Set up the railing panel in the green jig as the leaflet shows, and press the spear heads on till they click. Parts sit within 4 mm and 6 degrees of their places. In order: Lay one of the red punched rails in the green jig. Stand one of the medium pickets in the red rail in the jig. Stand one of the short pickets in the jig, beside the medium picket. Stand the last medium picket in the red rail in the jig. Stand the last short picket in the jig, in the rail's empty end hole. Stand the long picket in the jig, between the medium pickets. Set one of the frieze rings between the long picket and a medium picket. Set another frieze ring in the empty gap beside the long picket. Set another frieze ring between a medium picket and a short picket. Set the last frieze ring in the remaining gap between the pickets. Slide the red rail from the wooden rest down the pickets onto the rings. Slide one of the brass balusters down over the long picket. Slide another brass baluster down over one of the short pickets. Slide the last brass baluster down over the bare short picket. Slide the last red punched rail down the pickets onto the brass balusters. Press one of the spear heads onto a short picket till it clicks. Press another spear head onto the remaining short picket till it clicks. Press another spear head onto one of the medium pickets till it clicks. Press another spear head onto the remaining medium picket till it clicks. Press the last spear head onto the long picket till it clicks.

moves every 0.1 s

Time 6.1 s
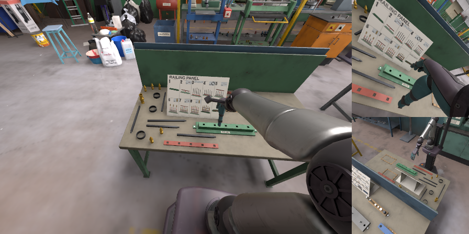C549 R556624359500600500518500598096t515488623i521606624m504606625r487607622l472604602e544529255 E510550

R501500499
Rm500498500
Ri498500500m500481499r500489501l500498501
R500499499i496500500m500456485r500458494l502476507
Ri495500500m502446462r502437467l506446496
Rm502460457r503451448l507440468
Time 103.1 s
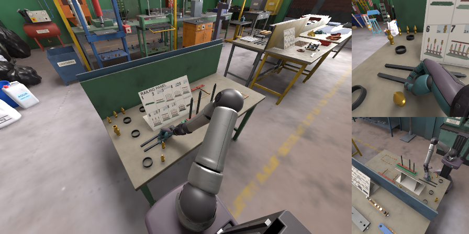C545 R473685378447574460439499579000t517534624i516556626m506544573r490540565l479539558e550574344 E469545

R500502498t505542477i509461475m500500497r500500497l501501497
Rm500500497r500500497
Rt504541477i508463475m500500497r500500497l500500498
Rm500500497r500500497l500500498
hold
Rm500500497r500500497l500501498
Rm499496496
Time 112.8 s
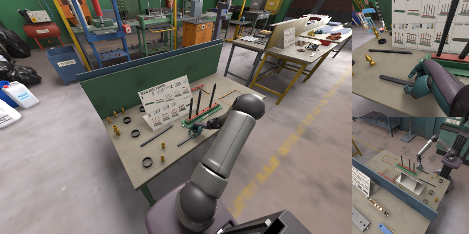C545 R528679387447576462442500581014t515527624i515567625m507544574r490540566l479539560e563573335 E469545

R500466498e493478487
R499471498
R500478499
R500487499
hold
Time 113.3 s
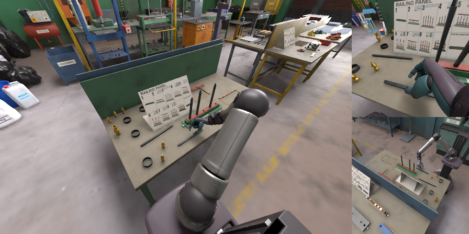C545 R528669387447576462442500581014t515527624i515567625m507544574r490540566l479539560e560565331 E469545

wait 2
Ri500501500
Rt500495502i500508502
Rt499482502i499521502
Rt500469500i500529500
Rt500468497i500529496
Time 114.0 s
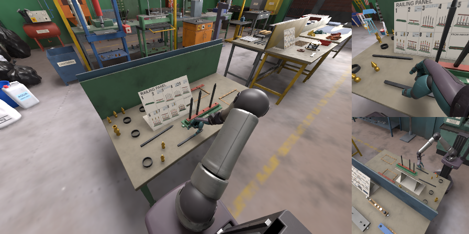C545 R528669387447576462442500581042t514509627i514588627m507544574r490540566l479539560e560565331 E469545

Ri501518496
hold
hold
hold
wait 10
R499499499501500499500t500511501i500488502
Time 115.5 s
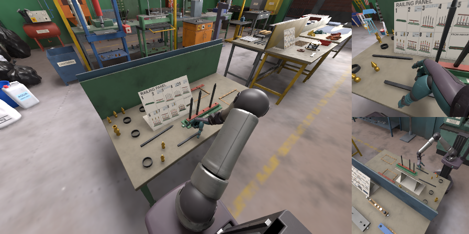C545 R528669387447576462442500581071t515489623i515605624m507544574r490540566l479539560e560565331 E469545

R499500499503500496500t501515501i500482497
R498502498506500492500t500514499i500484495
R497504497510499487500t500510493i501486483
R496506496514499482500t500511486i501488486
R495507496517499477500t501510485i501490491e486475481
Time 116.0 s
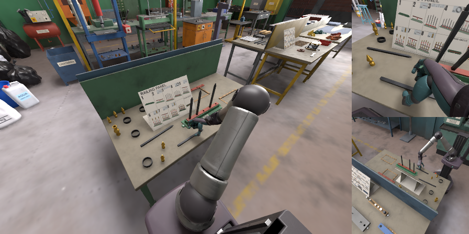C545 R528672387461588472441500581034t516512614i516577608m507544574r490540566l479539560e557560328 E469545

R495509496519499475500t501511489i501490498
R495509495520499474500t501512495i500495500
R496509495518500477500i501495500
R496507495515500480500t500502499i500496500
R498505496510500486500t500499500
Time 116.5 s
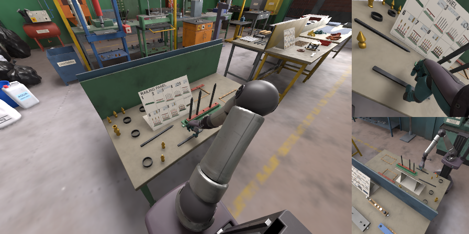C545 R528676386493600496440499580017t517524606i517567608m507544574r490540566l479539560e554552320 E469545

R499503497506499490500t500499500
Rt501503500
Rt500501499i500498499l500500499
Rt500505499i501495498m500500498r500501498l500501498
Rt500501499i500499499m500499500r500501500l500500499
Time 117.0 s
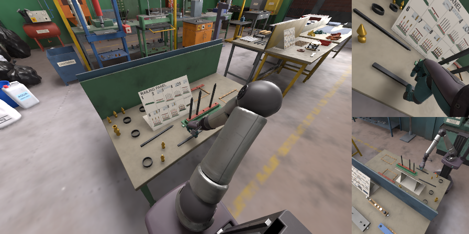C545 R528677386500600499440500580014t517526606i518564607m507544574r490540566l479539559e555552318 E469545

Rt500505499i500497499m500500498r500500498l500500499
Rt500500501i499503501m500500501r500500501l500500501
hold
R499500500
R499500500501500500500
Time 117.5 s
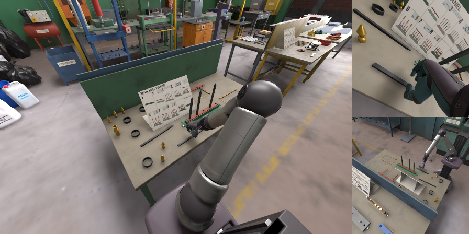C545 R527677386500600499440500580013t517527607i517566608m507544574r490541566l478539560e555552319 E469545

hold
hold
hold
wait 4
R500504499
R500509499500501500500
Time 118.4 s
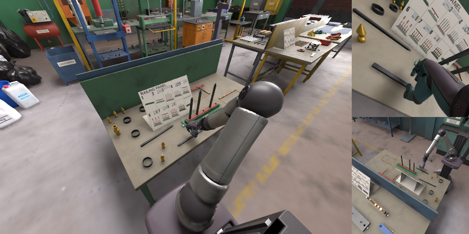C545 R527677386500600500440500580013t517527607i517566608m507544574r490541566l478539560e556552319 E469545

R500517499e520516506
R500522500e526522507
R499524500e528526508
R500522500
R500517499
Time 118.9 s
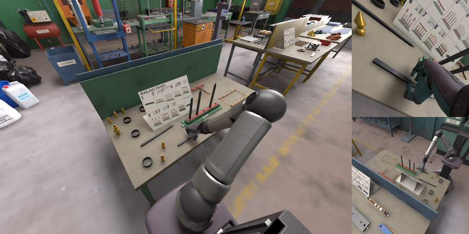C545 R527686386499600500440500580013t517527607i517566608m507544574r490541566l478539560e565561322 E469545

R500511499
hold
hold
hold
Rt501505500i501495500
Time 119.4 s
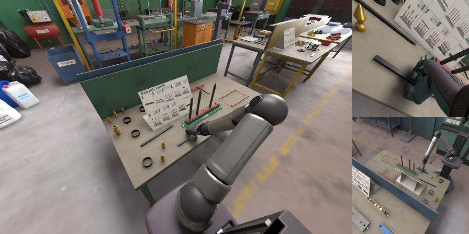C545 R527689386500600500440500580013t517527607i517566608m507544574r490541566l478539560e569564322 E469545

hold
Ri500495500
Rt500502500i500495500
Ri501495500
Rt500502500i501495500
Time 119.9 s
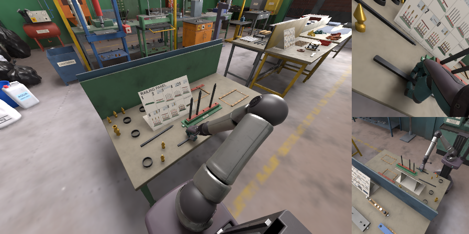C545 R527689386500600500441500580003t518533607i519558608m507544574r490541566l478539560e569564322 E469545

Rt500503500i500499500
R500500499t500500499i500499499
Rt501508495i502491495m500500498r500500499l501500499
Rt502516490i504483489m500500497r500500497l501500497
Rt503522486i504479485m500500497
Rm500500497r500500497l501500497
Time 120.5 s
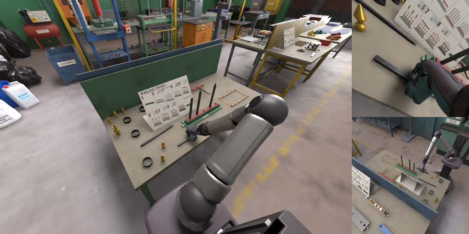C545 R527689386500600500440500580001t518534606i519557608m507544571r490540563l479539557e569565322 E469545

Rt503523486i505478485m500500497r500500497l500500498
Ri505478484m500500497l500500498
Rm500500497r500500497l500500498
hold
R500499499m500500497r499500497l500501498
R500495499
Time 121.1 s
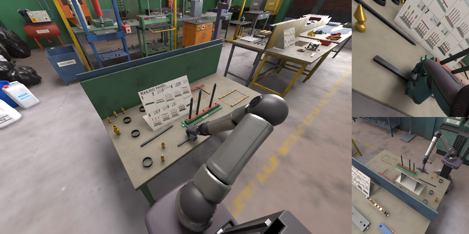C545 R527689386500600500440500580001t517535607i518557609m507544566r490540559l479540553e569564322 E469545

R500489499t503522485i505478483m500500497r500501498l500501498
R500479500
R500471499
R499471499m500501499r499501499l500501499
R499477499
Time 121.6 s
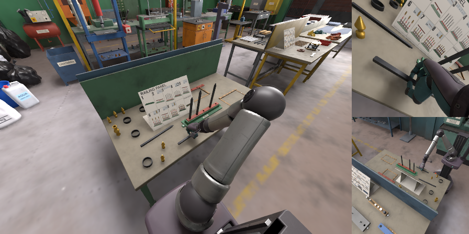C545 R527681386500600500441500580001t517535607i519557609m507544563r490541557l478541551e560556320 E469545

R500486499
Rr500502499
hold
hold
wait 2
Ri505478482m499495501
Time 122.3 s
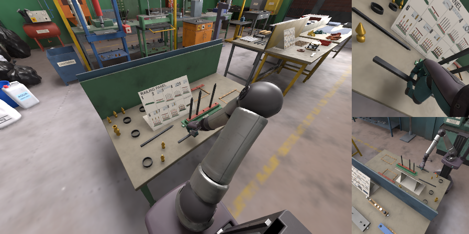C545 R527678386500600500440500580001t517535607i519557609m507545563r490543556l478542551e556553319 E469545

hold
Rm499497501
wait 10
R501495500
R502490501500499501500
R504480503501497502500e489490493
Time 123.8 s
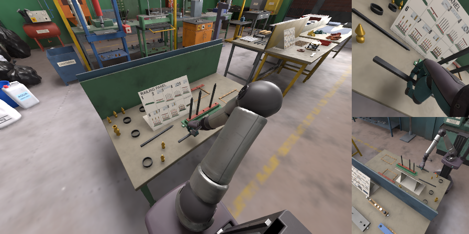C545 R528677387499600500440500580000t517535607i519557609m506540564r490543556l478542551e555552318 E469545

R506471505502494503500e488487489
R508462506505492504500e492486483
R508458507508490504500e497487479
R506461508514488503500
R502470509519486501500
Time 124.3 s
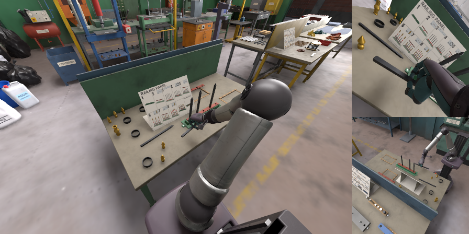C545 R530662390494599508431490572000t517535607i519557609m506540564r490543556l478542551e553546311 E469545

R497486510524485498500
R493501511526486496500
R491512510524488494500
R492517509520491494500e554541496
R493516506515494494500e547539496
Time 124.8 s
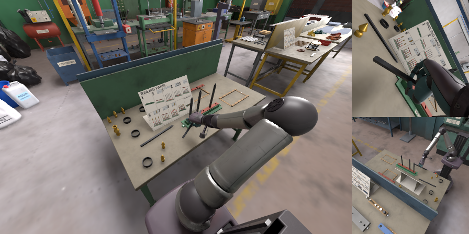C545 R528663397495591542417473549000t518535607i519557609m505540564r490543556l478542551e570556307 E469545

R496512504510497496500
R497506501506498498500
hold
hold
hold
hold
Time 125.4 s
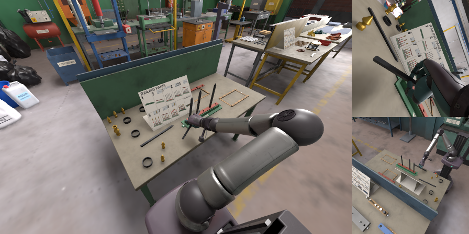C545 R527665398497587548416472545000t518535607i519557609m506540564r490543556l478542551e580565306 E469545

B500497500
B501489500
B502477500
B504465500
B505454500
